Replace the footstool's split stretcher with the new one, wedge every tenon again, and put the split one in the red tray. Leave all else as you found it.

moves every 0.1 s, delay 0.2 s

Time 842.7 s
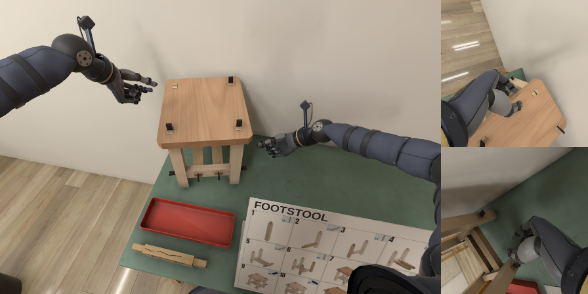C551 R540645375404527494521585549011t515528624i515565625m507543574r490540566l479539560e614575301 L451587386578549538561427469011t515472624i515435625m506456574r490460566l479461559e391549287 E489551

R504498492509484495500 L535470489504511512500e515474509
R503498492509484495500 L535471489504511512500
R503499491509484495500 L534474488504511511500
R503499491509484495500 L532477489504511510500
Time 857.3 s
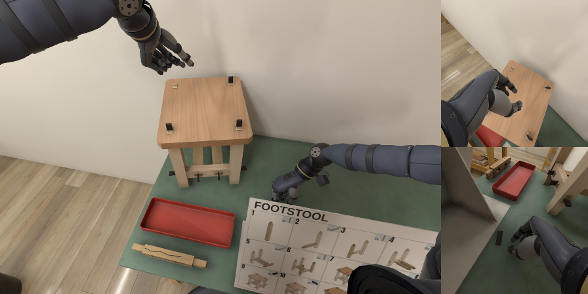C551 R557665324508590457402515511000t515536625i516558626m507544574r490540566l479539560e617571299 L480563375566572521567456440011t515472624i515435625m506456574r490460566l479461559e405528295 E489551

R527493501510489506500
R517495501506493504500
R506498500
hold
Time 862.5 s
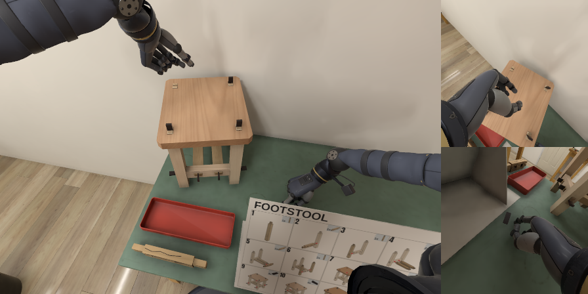C551 R570671326506596473400505495000t532578594i529610621m506540564r490537559l478538554e621572293 L480563375566572521567456440011t515472624i515435625m506456574r490460566l479461559e405528295 E489551

R502485491
R504488485
R505496480
R505501479
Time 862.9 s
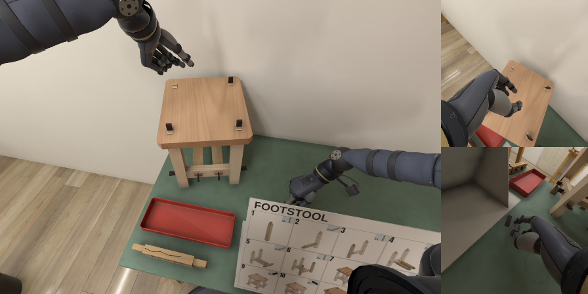C551 R571667323506596473400505495000t532578594i529610621m506540564r490537559l478538554e623569291 L480563375566572521567456440011t515472624i515435625m506456574r490460566l479461559e405528295 E489551

R504503482
R502507488e501497500
R501509495e498501503
R500508500
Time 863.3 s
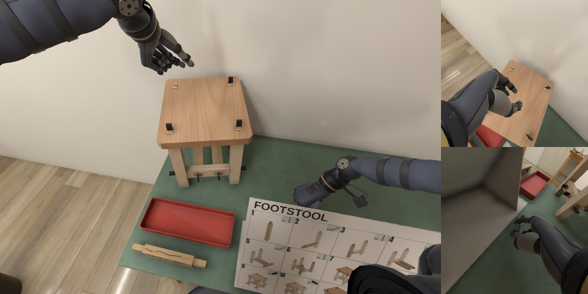C551 R572668315506596473400505495000t532578594i529610621m506540564r490537559l478538554e627567287 L480563375566572521567456440011t515472624i515435625m506456574r490460566l479461559e405528296 E489551

R500507499
hold
hold
hold
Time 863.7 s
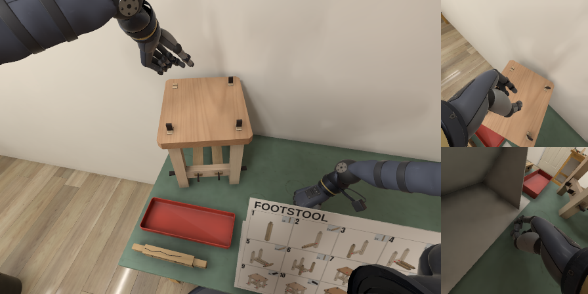C551 R572671314506596473400505495000t532578594i529610621m506540564r490537559l478538554e626568288 L480563375566572521567456440011t515472624i515435625m506456574r490460566l479461559e405528295 E489551

R500501501
R500501502
R500501504
R500500507
R499500509
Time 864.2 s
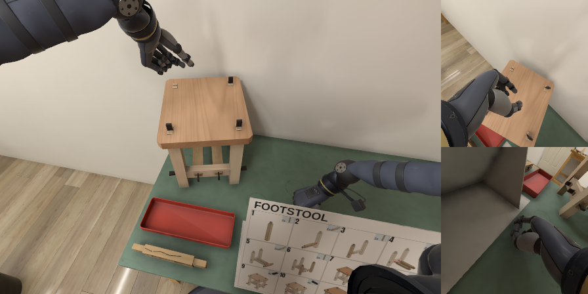C551 R572671315506596473400505495000t532578594i529610621m506540564r490537559l478538554e625568288 L480563375566572521567456440011t515472624i515435625m506456574r490460566l479461559e405528295 E489551

R499500509
R498500509
R498500509
R498500509
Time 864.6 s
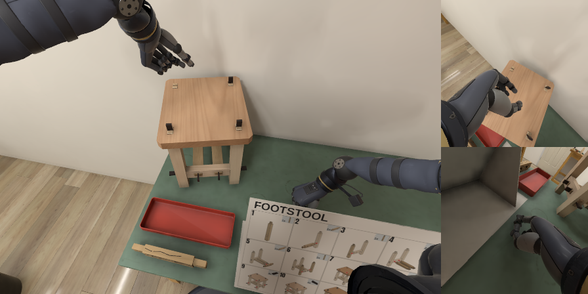C551 R572671319506596473400505495000t532578594i529610621m506540564r490537559l478538554e624569290 L480563375566572521567456440011t515472624i515435625m506456574r490460566l479461559e405528295 E489551

R498500509
R497500509
R497500509
R497500508
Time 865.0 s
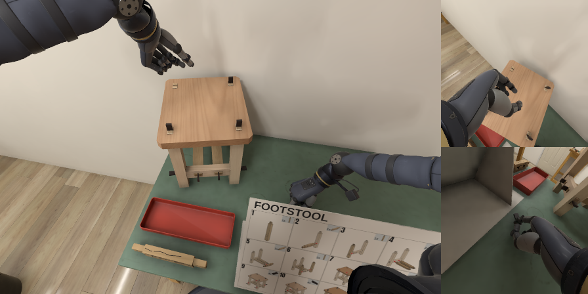C551 R571671323506596473400505495000t532578594i529610621m506540564r490537559l478538554e622571292 L480563375566572521567456440011t515472624i515435625m506456574r490460566l479461559e405528295 E489551

R496500508
R495500508
R495500509
R496500508500500499500
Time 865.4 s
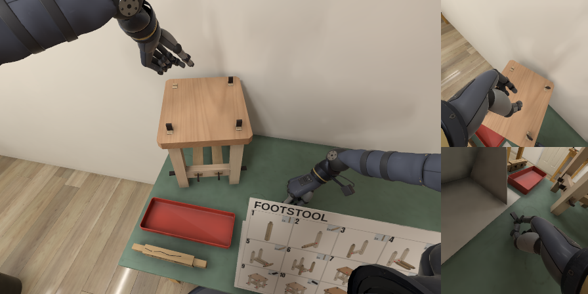C551 R569671326506596473400505495000t532578594i529610621m506540564r490537559l478538554e620572294 L480563375566572521567456440011t515472624i515435625m506456574r490460566l479461559e405528295 E489551

R495500508
R494500507
R494500507
R494500507
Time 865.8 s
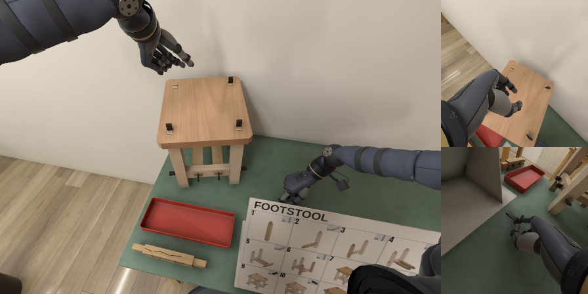C551 R568671330507596472400505495000t532578594i529610621m506540564r490537559l478538554e618573296 L480563375566572521567456440011t515472624i515435625m506456574r490460566l479461559e405528295 E489551

R494500507
hold
hold
hold
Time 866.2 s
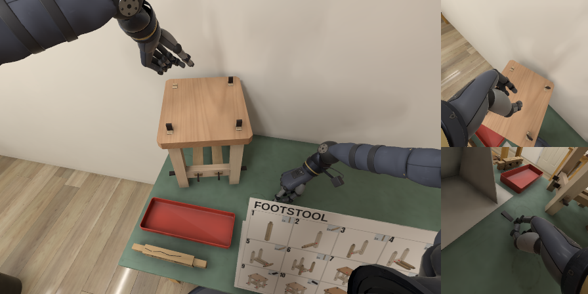C551 R565671332507596473400505495000t532578594i529610621m506540564r490537559l478538554e616574298 L480563375566572521567456440011t515472624i515435625m506456574r490460566l479461559e405528295 E489551

R498492498i499499501
R495485495e506488499
R490487489
R487495482i501500500
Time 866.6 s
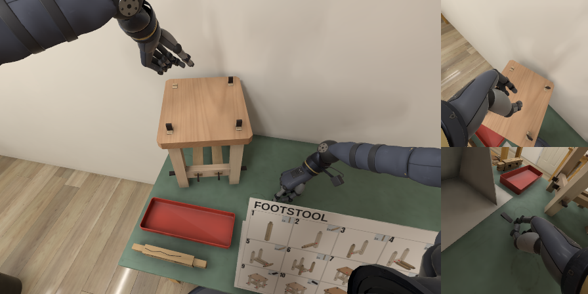C551 R564669332507596473400506495000t532578594i528610622m506540564r490537559l478538554e616574298 L480563375566572521567456440011t515472624i515435625m506456574r490460566l479461559e405528295 E489551

R486500478
R488502480
R492505486
R497508493
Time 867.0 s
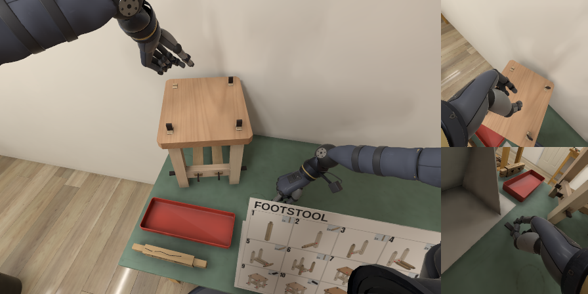C551 R559667325507596473400506495000t532578594i529609622m506540564r490537559l478538554e619570297 L480563375566572521567456440011t515472624i515435625m506456574r490460566l479461559e405528296 E489551

R499509497
R499508499
R500505500
hold
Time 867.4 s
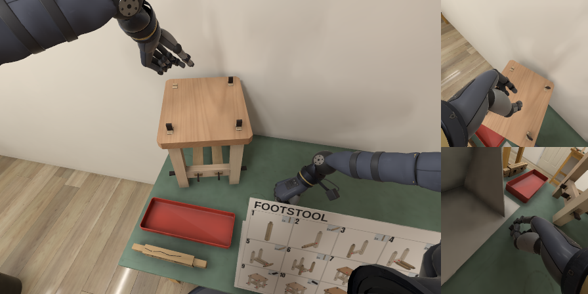C551 R558670321507596472400506495000t532578594i529610622m506540564r490537559l478538554e619572296 L480563375566572521567456440011t515472624i515435625m506456574r490460566l479461559e405528295 E489551

R504500500i499501499
R507500499
R509500499
R509500499
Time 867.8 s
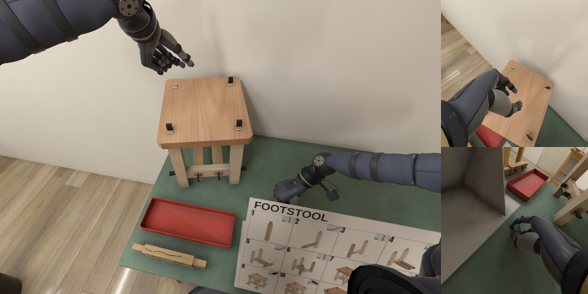C551 R559671322507596473400506495000t532578594i529610621m506540564r490537559l478538554e619573296 L480563375566572521567456440011t515472624i515435625m506456574r490460566l479461559e405528295 E489551

R508500499i500499500
R508500499
R508500499
R508500500i500499501
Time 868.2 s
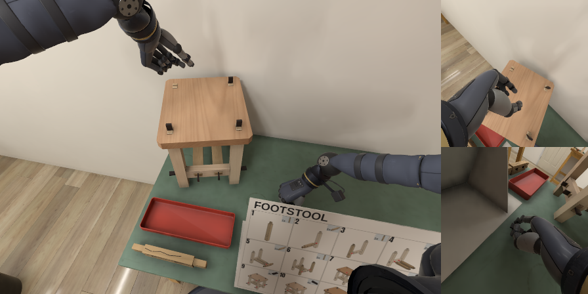C551 R562671321507596473400506495000t532578594i528610621m506540564r490537559l478538554e620572294 L480563375566572521567456440011t515472624i515435625m506456574r490460566l479461559e405528295 E489551

R508500501
R508500501
R508500500
R507499500
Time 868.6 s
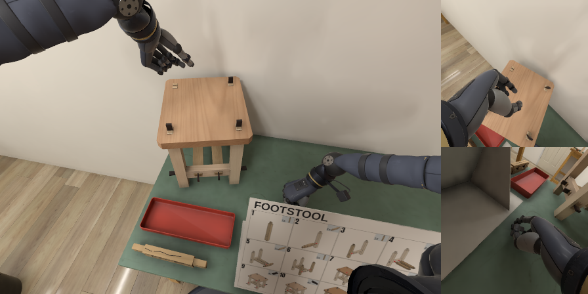C551 R566671321507596473400505495000t532578594i529610621m506540564r490537559l478538554e621572293 L480563375566572521567456440011t515472624i515435625m506456574r490460566l479461559e405528295 E489551

R504494500
R500488501
R499483506i500501500
R498481511e501490503
